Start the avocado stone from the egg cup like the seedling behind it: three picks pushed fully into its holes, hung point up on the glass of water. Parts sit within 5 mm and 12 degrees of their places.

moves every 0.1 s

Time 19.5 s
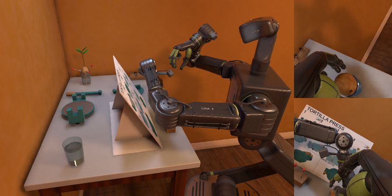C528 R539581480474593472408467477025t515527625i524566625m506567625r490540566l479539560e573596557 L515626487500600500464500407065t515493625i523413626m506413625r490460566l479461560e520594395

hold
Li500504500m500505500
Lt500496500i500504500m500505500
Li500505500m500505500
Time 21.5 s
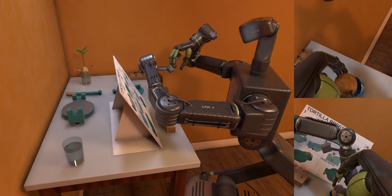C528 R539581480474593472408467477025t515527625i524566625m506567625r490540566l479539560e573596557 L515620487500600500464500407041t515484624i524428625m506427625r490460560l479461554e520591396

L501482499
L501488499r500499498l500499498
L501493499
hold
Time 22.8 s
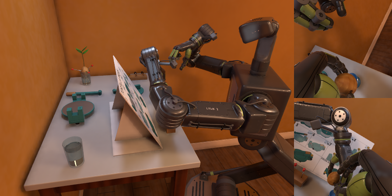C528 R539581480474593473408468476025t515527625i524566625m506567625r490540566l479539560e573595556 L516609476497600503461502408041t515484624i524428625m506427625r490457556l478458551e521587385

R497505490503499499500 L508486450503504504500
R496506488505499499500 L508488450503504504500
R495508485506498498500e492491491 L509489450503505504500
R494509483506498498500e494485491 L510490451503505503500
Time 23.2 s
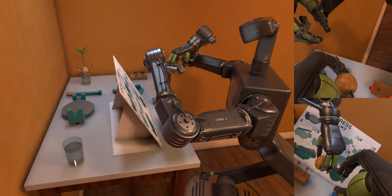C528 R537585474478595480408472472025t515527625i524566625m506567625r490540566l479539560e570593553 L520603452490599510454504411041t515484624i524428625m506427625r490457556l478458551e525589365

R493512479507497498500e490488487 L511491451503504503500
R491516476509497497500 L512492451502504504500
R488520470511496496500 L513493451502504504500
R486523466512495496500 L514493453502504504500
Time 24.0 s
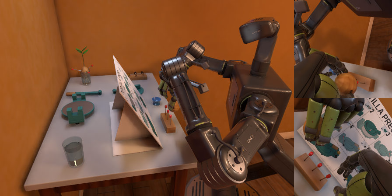C528 R526605449490599512411496455025t515527625i524566625m506567625r490540566l479539560e556583529 L529599418481596518446505416041t515484624i524428625m506427625r490457556l478458551e546593334

R494515484505498498500e497486485 L507498493500500501500
R497510493503499499500e497498490 L504499498
R499505498e498501495
hold
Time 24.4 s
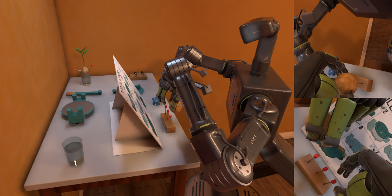C528 R524609445492598516411500454025t515527625i524566625m506567625r490540566l479539560e554580524 L530599416480596518446504416041t515484624i524428625m506427625r490457556l478458551e548593332

hold
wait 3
R502499502 L502499502
hold
hold
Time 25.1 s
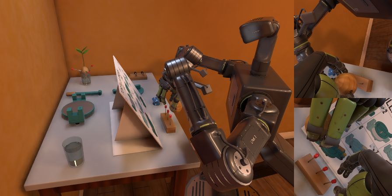C528 R524609446492598516411500454025t515527625i524566625m506567625r490540566l479539560e554580525 L530599416480596518446504416041t515484624i524428625m506427625r490457556l478458551e548593332

hold
R500501501
R498504502
R497509502
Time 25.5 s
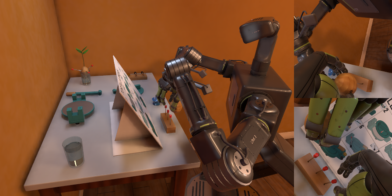C528 R523611446492598516411500454025t515527625i524566625m506567625r490540566l479539560e554581525 L530599416480596518446504416041t515484624i524428625m506427625r490457556l478458551e548593332

R498511502
R500511502
R501509501
R501508500
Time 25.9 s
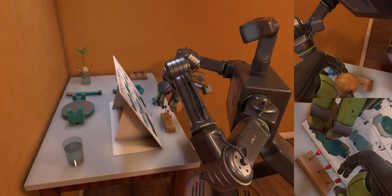C528 R523616446492598516411500454025t515527625i524566625m506567625r490540566l479539560e554584526 L530599417480596518446504416041t515484624i524428625m506427625r490457556l478458551e548593332

R501506500
hold
hold
Rt500507500i500495500m500496500
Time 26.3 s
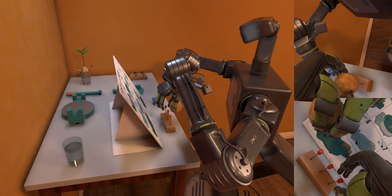C528 R523617446492598516411500454024t515527625i524566625m506567625r490540566l479539560e554585526 L530599416480596518446504416041t515484624i524428625m506427625r490457556l478458551e548593332

R501499501
Ri500495500m500496500
Rt500506500i500495500m500496500
Rt500505500i500495500m500496500
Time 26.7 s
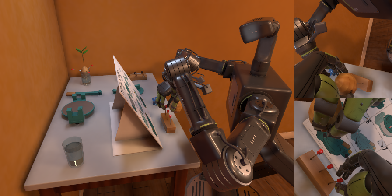C528 R523617446492598516411500454012t515534625i524560625m506562625r490540566l479539560e554585526 L530599416480596518446504416041t515484624i524428625m506427625r490457556l478458551e548593332

Rt500505500i500495500m500496500
Rt500506500i500495500m500495500
Rt500501499i500494500m500496500
Ri500500499m500495500
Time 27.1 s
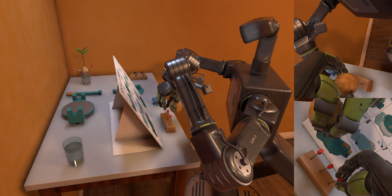C528 R523617446492598516411500454003t514537625i524555626m506556625r490540566l479539560e554585526 L530599416480596518446504416041t515484624i524428625m506427625r490457556l478458551e548593332

Rm500495500
Rm500495500
Rt501504499i499496499m500500499
Rt501508498i499494499m500499498r500500498l500500498
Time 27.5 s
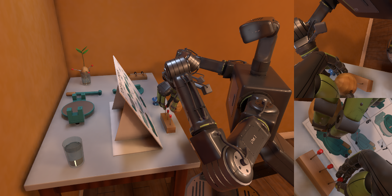C528 R523617446492598516411500454003t515537624i524556625m506553625r490540566l479539560e554585526 L530599416480596518446505416041t515484624i524428625m506427625r490457556l478458551e548593332

Rt501507498r500500497
Rl501500497
R501495501r500500497
R501491501r500500497l501501498
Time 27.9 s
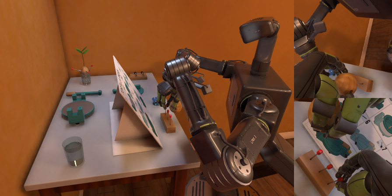C528 R523616446492598516411500454001t515538624i524555625m506553624r490540563l479539557e554584526 L530599416480596518446504416041t515484624i524428625m506427625r490457556l478458551e548593332

R501488501l500500498
R502487501
R502485501500500499500r500501498l500501498
R501484501
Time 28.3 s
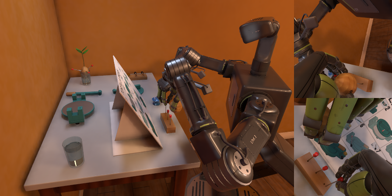C528 R523611446492598516411500454001t515538624i524555625m506553624r490540560l479540555e554581525 L530599416480596518446504416041t515484624i524428625m506427625r490457556l478458551e548593332

R500485501
R501488500
R501492500
hold
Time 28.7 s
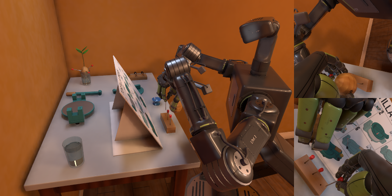C528 R523606446493598516411501454001t515538624i524555625m506553624r490541559l479541554e555579525 L530599416480596518446504416041t515484624i524428625m506427625r490457556l478458551e548593332

R502499501m500499500r499501499
hold
hold
R501495501498500500500
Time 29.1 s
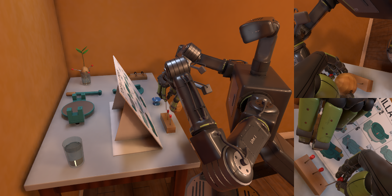C528 R523606446493599515411501454001t515538624i524555626m506554625r490542559l479541553e555579525 L530599416480596518446504416041t515484624i524428625m506427625r490457556l478458551e548593332

R501491501497500498500
R500488501495501495500
R500487501492501493500 L502499502
R499488501489501491500
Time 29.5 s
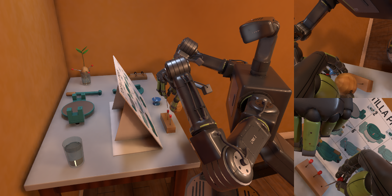C528 R523602446501600506411503454001t515538624i524555626m506554625r490542559l479541553e555579526 L531599417480596518446505416041t515484624i524428625m506427625r490457556l478458551e548593332

R498489501488501490500 L502499502500501501500
R497489500487501489500 L502499501
R496490499486501489500 L503499501
R495491499487501488500 L503500501
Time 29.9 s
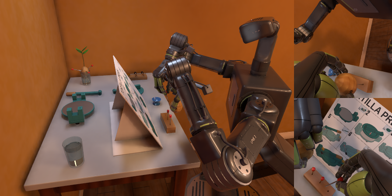C528 R522597444517598486411509455001t515538624i524555626m506554625r490542559l479541553e555583528 L531599417480596518445504417041t515484624i524428625m506427625r490457556l478458551e548593332

R495491499487501488500
R494492498487501489500 L502499501
R494492498487501489500 L502499502t502486498m499508498
R493492497486501488500 L503499502
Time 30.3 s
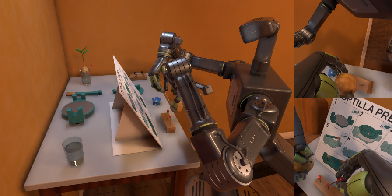C528 R519594442534588467413516453001t515538624i524555626m506554625r490542559l479541553e554588528 L531600417479596518445504417041t516484624i524428625m506427625r490457556l478458551e548593332

R493492497486501489500 L502499502500500501500
R493493497487501489500 L502499501
R492494496487501489500 L502499501
R492494495487501489500 L503499501
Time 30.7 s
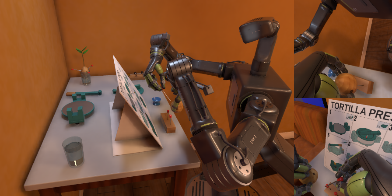C528 R516591440547573451415521451001t515538624i524555626m506554625r490542559l479541553e553594526 L532600418479596518445504417041t516484624i524428625m506427625r490457556l478458551e548593332

R492494494487501489500
R493495493489501490500 L502499502
R496497493491501491500 Lt500486498m501506498
R500499494493501494500 L502499501
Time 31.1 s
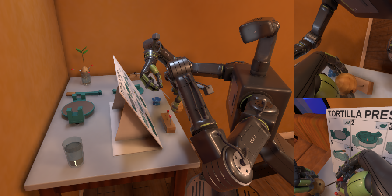C528 R513588436555557440418525448001t515538624i524555626m506554625r490542559l479541553e552599523 L532600418479596518445504417041t516484624i524428625m506427625r490457556l478458551e548593332

R503501494496500497500
R503500496498500499500
R502499499
hold
hold
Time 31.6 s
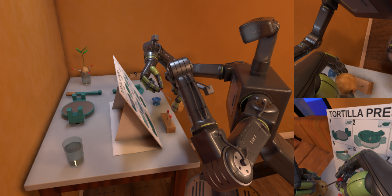C528 R514589435556555438418525448001t515538624i524555626m506554625r490542559l479541553e552601522 L532600418479596518445504417041t516484624i524428625m507427625r490457556l478458551e548593332

hold
R503497499501500501500
R505496497
R506497496501500502500
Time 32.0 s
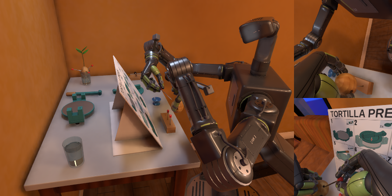C528 R515588434556556439418525448001t515538624i524555626m506554625r490542559l479541553e552600522 L532600418479596518445504417041t516484624i524428625m507427625r490457556l478458551e548593332

R505499497 Lt499486498
R503500498
R502502498
R502503498
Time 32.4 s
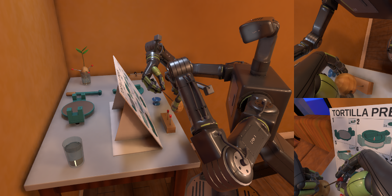C528 R515589432555557439418524448001t515538624i524555626m506554625r490542559l479541553e552600522 L532600418479596518445504417041t514484624i524428625m507427625r490457556l478458551e548593332

R503503498
R503502498
R503501499
R503499500
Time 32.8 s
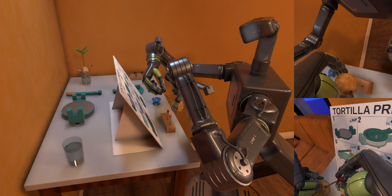C528 R516590431555557439418524448001t515538624i524555626m506554625r490542559l479541553e552601522 L532600418479596518445504417041t514484624i524428625m507427625r490457556l478458551e548593332

hold
hold
Lt502486498m499507498
R502499501
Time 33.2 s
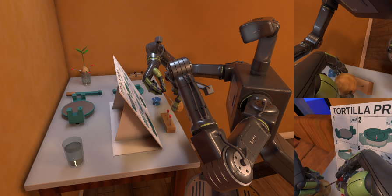C528 R516590431555557439418524448001t515538624i524555626m506554625r490542559l479541553e552601522 L532600418479596518445504417041t515484624i524428625m506427625r490457556l478458551e548593332

R503500500
R504501498
R505502497
R505502497
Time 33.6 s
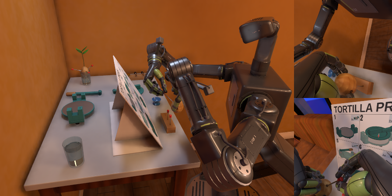C528 R517591430555557439418524448001t515538624i524555626m506554625r490542559l479541553e552602522 L532600418479596518445504417041t515484624i524428625m506427625r490457556l478458551e548593332

R505502497
R504501498
R503500499
Rt502506499i498494498 L501498501501500501500t499486498
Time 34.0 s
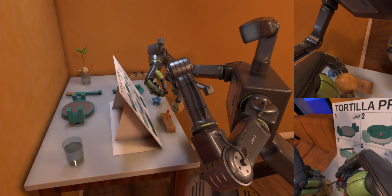C528 R518592429555557439418524448001t515538624i524555626m506554625r490542559l479541553e552602522 L532600418479596518445504417041t517484624i524428625m506428625r490457556l478458551e548593332

Rt502507498i498493498r500501499l500500499
Rr500501498
Rt502506498i499494498
Rt501502500i500498499m500499500r500499500
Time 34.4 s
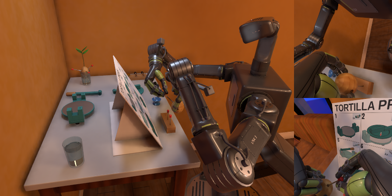C528 R518592429555557439418524448001t515539624i524555626m506554625r490543557l478541552e552602522 L532600418478596519445504417041t517484624i524428625m506428625r490457556l478458551e549593332

Rt500499500i500501500m500501500r500499501l500500501 Lt497486498m501506499
Rt500497500i500504500m500504500
Rt500495500i500505500m500506500r500500501
Rt500488500i501512500m500513500r500499504l500500502
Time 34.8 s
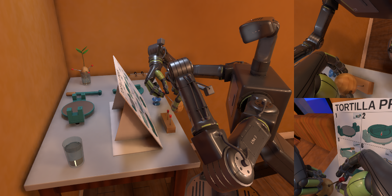C528 R518592429555557439418524448007t514535624i524558626m506557625r490542558l478541553e552603522 L532600418478596519445504417041t514484624i524428625m506427625r490457556l478458551e549593332

Ri500509500m500510500r500499504l500500503
Rt500494500i499505500r500499504l501499505 Lt502487498
Rr500500504l501498503
Rr500500502l501499503
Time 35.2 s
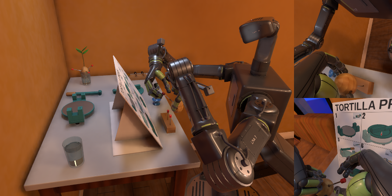C528 R518592429555557439418524448025t515526624i523566626m506567625r490540564l478539558e552603522 L532600418478596519445504417041t514484624i524428625m507427625r490457556l478458551e549593332

Rr500500502
R498497504
R495494507501500501500r500500501
R494494510502500503500r500500501 L500498500500499499500
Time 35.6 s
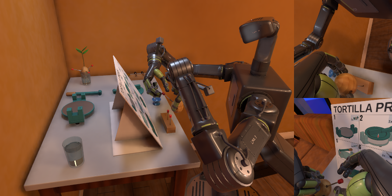C528 R517591431555558440418524449025t515527624i523566626m506567625r490540565l479539559e552602522 L532600418478596519445504417041t514484624i524428625m507427625r490457556l478458551e549593332

R496497511504500505500 L499496499501497498500
R501503509508499508500 L497494497501495497500
R507507505511499511500 L495492495502494496500
R510509502512498513500 L494491494502493496500t502486498m500508497
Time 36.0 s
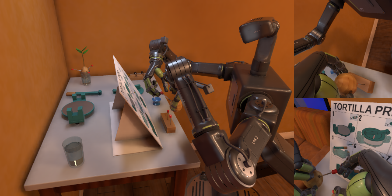C528 R516593434548569447416520450025t515527624i523566626m506567625r490540566l479539559e552598524 L530598417481596520451508413041t514484624i524428625m507427625r490457556l478458551e550593331

R510510501513498513500e500494500 L494491494502493496500
R510510500513498513500e500491500 L494491494502493496500
R511510499513498513500e501489502 L494492494502493495500
R510509500513498513500e501488501 L494491495502493495500
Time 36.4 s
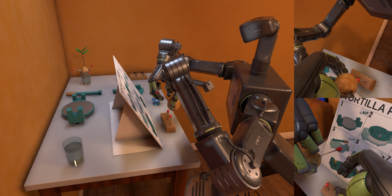C528 R520599435532588465414512451025t515527624i523566626m506567625r490540566l479539559e553594525 L527594413487597521462515409041t515484624i524428625m507428625r490457556l478458551e552592330

R510509500513498513500 L494492495502493495500
R510507499513498512500 L494491494501492495500
R509506499513497512500 L494491494501492496500
R508507499513497512500 L494491494501493496500
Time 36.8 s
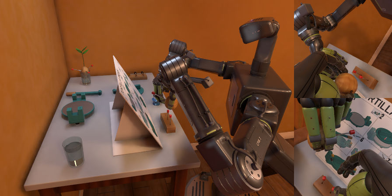C528 R523603435516597485414506449025t515527624i523566626m506567625r490540566l479539559e553588524 L524591411491597522474519405041t515484624i524428625m507428625r490457556l478458551e552593329

R508506500514498513500 L494491494501493495500
R507506500514498512500 L494491495501493495500
R506506500513497512500 L495492495501493496500
R505505500512497511500 L495492495501493496500
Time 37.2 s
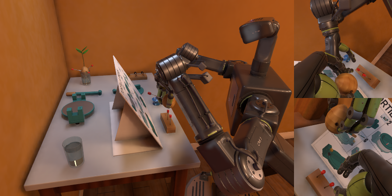C528 R524606436498600505415501447025t515527624i523566626m506567625r490540566l479539559e553582521 L521588408496597523486522404041t515484624i524428625m507428625r490457556l478458551e553592329

R504505501510498509500 L496493496501494496500
R503505501507499506500 L497495498501496497500
R502504501505499503500 L499497499500498499500
R501502501
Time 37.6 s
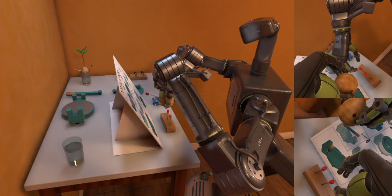C528 R525608436491598515416500446025t515527624i523566626m506567625r490540566l479539559e553578518 L520587407498597524492523403041t515484624i524428625m507428625r490457556l478458551e553592329

hold
hold
hold
R501502500
R501506500
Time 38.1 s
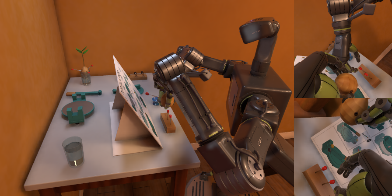C528 R525610436491598515416501446025t515527624i523566626m506567625r490540566l479539559e553579518 L520587407498597524492523403041t515484624i524428625m507428625r490457556l478458551e553592329

R501510501499500501500 L501498501
R501512501
R501512501
R501510501
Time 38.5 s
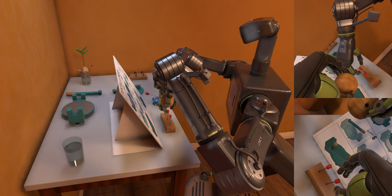C528 R524615436490598514416499446025t515527624i523566626m506567625r490540566l479539559e552582519 L520586407498597523492523403041t515484624i524428625m507428625r490457556l478458551e553592329

R501507501
R501505500
R501503500
hold
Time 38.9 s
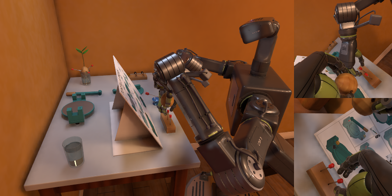C528 R524617436490598514416499446025t515527624i523566626m506567625r490540566l479539559e552583519 L520586407498597524492523403041t515484624i524428625m507428625r490457556l478458551e553592329

hold
Rt500505500i500494500m500496501
hold
Rt500505500i500494500m500495500 Lm500506498
Rt500505500i500493500m500494500
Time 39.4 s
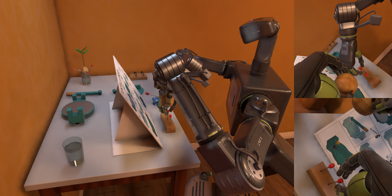C528 R524617436490598514416499446016t515531624i523561626m506563626r490540566l479539559e552583519 L520586407498597524492523403041t515484624i524428625m507427625r490457556l478458551e553592329

Rt500504500i500494500m500494500
Rt500504500i500493500m500495500
Rt500505500i500494499m500494499
Rt500505500i500495499m500494499
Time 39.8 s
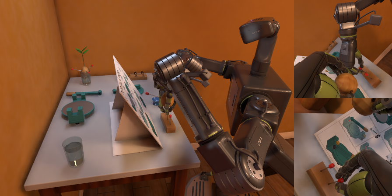C528 R524617436490598514416499446005t515535625i524554626m506556626r490540566l479539559e552583519 L520586407498597524492523403041t515484624i524428625m507427625r490457556l478458551e553592329

Rt501500500i500498499m500495500
Rt501504498i499497499m500499499
Rt501509497i499496499m500498498r500500498l500500498
Rt501511497r500500497
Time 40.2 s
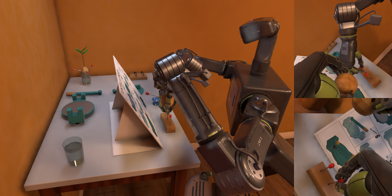C528 R524617436490598514416499446002t515536624i524552626m506554625r490540566l479539559e552583519 L520586407498597524492523403041t515484624i524428625m507427625r490457556l478458551e553592329

Ri499495498m500497498l501500497
R501495501m500496498r500500497
R501492501m500495498r500500497l501501498
R501489501l501500498
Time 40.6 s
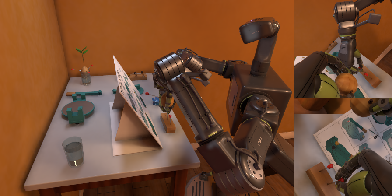C528 R524616436490599514416499446000t515538624i524551625m506555625r490540562l479539556e552582519 L520586407498597524492523403041t515484624i524428625m507427625r490457556l478458551e553592329

R502487501r500500497l500500498
R502484501
R501483501r500501497l500500498
R501485501e500496496
